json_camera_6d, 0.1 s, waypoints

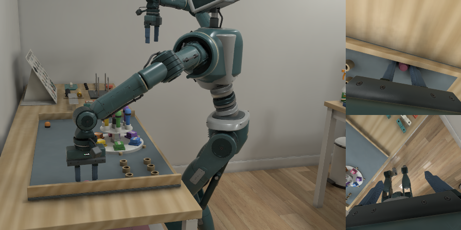R -105 -379 1960, -4 96 27, 31 -24 92, 110. L -262 212 1181, -3 96 27, -94 6 -32, 36. Base. Camera 557, 4 -96 -27
{"right": {"position": [-0.105, -0.379, 1.960], "rotation": [-0.951, -0.120, 0.286, 0.308, -0.245, 0.919], "gripper": 0.110}, "left": {"position": [-0.262, 0.212, 1.181], "rotation": [0.328, 0.262, -0.908, -0.944, 0.057, -0.325], "gripper": 0.036}, "base": [0.000, 0.000, 0.000]}

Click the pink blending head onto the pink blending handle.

{"right": {"position": [-0.105, -0.378, 1.960], "rotation": [-0.951, -0.120, 0.286, 0.308, -0.245, 0.919], "gripper": 0.110}, "left": {"position": [-0.262, 0.212, 1.181], "rotation": [0.320, 0.270, -0.908, -0.947, 0.056, -0.317], "gripper": 0.014}, "base": [0.000, 0.000, 0.000]}
